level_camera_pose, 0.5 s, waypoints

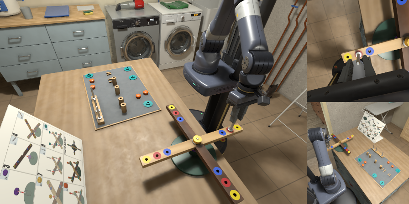R 330 484 446, 1 99 -13, -91 -4 -40, 27. Base. Camera 636, 1 67 74, 100 -2 0
R583621361501599487409496460027 B500500500

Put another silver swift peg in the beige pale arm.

R563607370500599487404496471027
